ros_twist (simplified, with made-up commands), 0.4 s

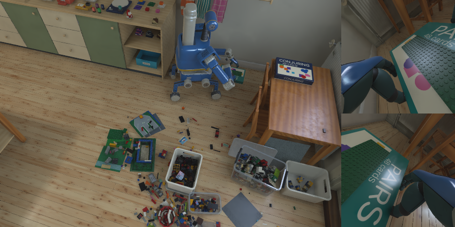R 415 -94 181, -11 17 -98, 86 -47 -18, 58, tips 9 11 124, 19 84 125, 4 84 125. L 499 120 183, -4 -10 -99, -95 31 0, 59, tips 11 -11 124, 18 -86 125, 4 -84 125. Base. Camera -421 -1990 2138, 4 59 -80, 100 -6 1

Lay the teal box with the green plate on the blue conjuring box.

right_twist: {linear: {x: 0.085, y: -0.026, z: 0.123}, angular: {x: 0.00, y: -0.01, z: 0.39}}
right_gripper: {position: 0.059}
right_thumb: {thumb_x: 0.000, thumb_y: 0.000, thumb_z: 0.000}
right_index: {index_x: 0.001, index_y: 0.003, index_z: 0.000}
right_middle: {middle_x: 0.000, middle_y: 0.000, middle_z: 0.000}
left_twist: {linear: {x: -0.003, y: 0.003, z: 0.123}, angular: {x: 0.00, y: 0.00, z: 0.40}}
left_gripper: {position: 0.059}
left_thumb: {thumb_x: 0.000, thumb_y: 0.000, thumb_z: 0.000}
left_index: {index_x: 0.000, index_y: 0.000, index_z: 0.000}
left_middle: {middle_x: 0.000, middle_y: 0.000, middle_z: 0.000}
cmd_vel: {linear: {x: 0.000, y: 0.000}, angular: {z: 0.000}}
